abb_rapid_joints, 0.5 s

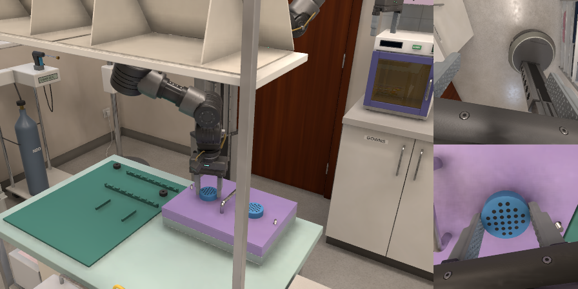R joints 82 56 -109 111 -67 -13 8, 425 -385 88, 0 0 -100, -72 -70 0, 57. L joints -11 140 26 114 -72 47 139, 400 411 511, 0 0 -100, 0 -100 0, 110. Torso joints 925. Base. Camera 1314 -957 760, -75 50 -43, 55 83 1
T_ROB_R: MoveAbsJ [81.5,56.4,-108.5,110.6,-67.4,-13.2,8.3], vmax, fine, tool0;
T_ROB_R: g_MoveTo 56.6;
T_ROB_L: MoveAbsJ [-11.4,140.1,26.4,113.7,-72.2,46.8,138.9], vmax, fine, tool0;
T_ROB_L: g_MoveTo 110.0;
Set_torso [925.3];
Set_base [0.0,0.0,0.0];

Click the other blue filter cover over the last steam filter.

T_ROB_R: MoveAbsJ [80.4,56.0,-108.7,109.3,-66.3,-13.6,7.2], vmax, fine, tool0;
T_ROB_R: g_MoveTo 47.7;
T_ROB_L: MoveAbsJ [-11.7,140.3,26.5,113.5,-72.1,46.9,139.0], vmax, fine, tool0;
Set_base [0.1,-0.1,0.0];
